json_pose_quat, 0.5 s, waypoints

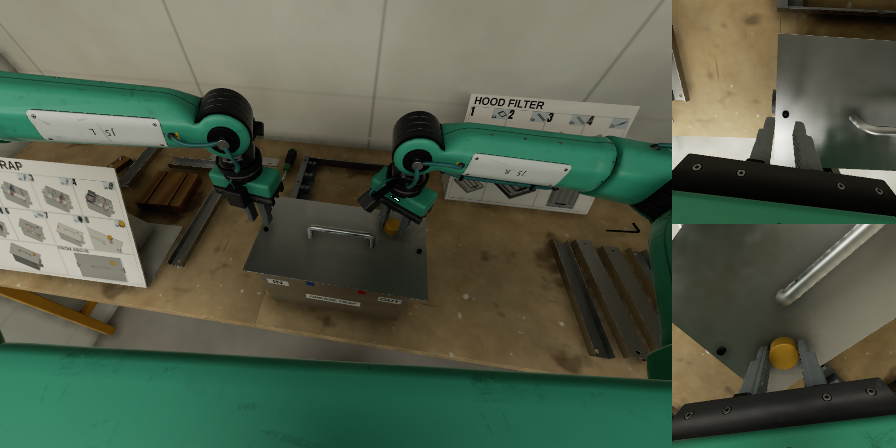R 468 -99 179, 1 0 -100, 60 80 0, 33. L 452 175 211, -1 0 -100, -24 -97 0, 22. Base. Head 3 53. Camera 129 5 634, 59 3 -80, 5 -100 0
{"right": {"position": [0.468, -0.099, 0.179], "rotation": [0.006, 0.317, 0.948, 0.000], "gripper": 0.033}, "left": {"position": [0.452, 0.175, 0.211], "rotation": [0.000, -0.993, 0.122, 0.004], "gripper": 0.022}, "base": [0.000, 0.000, 0.000], "head": [0.052, 0.931]}

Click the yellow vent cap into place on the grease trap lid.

{"right": {"position": [0.467, -0.099, 0.180], "gripper": 0.050}, "left": {"rotation": [0.001, -0.993, 0.121, 0.003]}}
